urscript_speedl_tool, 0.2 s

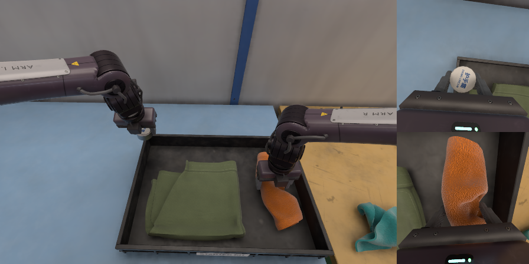R 244 601 291, 11 99 0, 99 -11 0, 80. L -183 495 435, -1 95 32, 100 1 0, 54. Base. Head 0 49. Camera 646, 0 76 66, 100 0 0

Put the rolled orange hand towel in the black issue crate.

speedl(in_tool([0.000, 0.003, -0.024, 0.00, 0.00, 0.00]), a=5) # right
rq_move(69) # right
speedl(in_tool([-0.006, 0.030, 0.010, 0.00, 0.00, 0.00]), a=5) # left
rq_move(137) # left
set_base([0.000, 0.000, 0.00])
set_head([0.00, 0.00])
